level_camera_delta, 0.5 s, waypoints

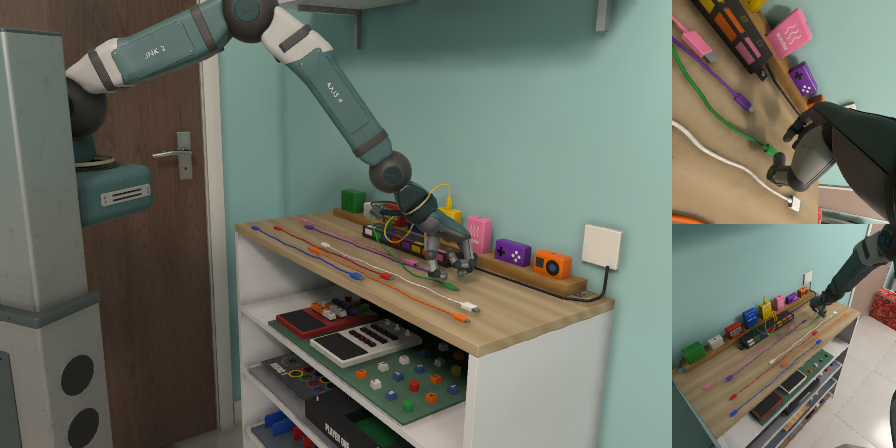R 220 356 1014, 12 95 -28, 91 0 40, 11, tips 18 28 107, 18 66 108, 7 43 74. Base. Camera 376, 0 24 97, 100 -1 0

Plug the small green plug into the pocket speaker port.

R500522500500500500501t500500500i500500500m500500499 B500500500
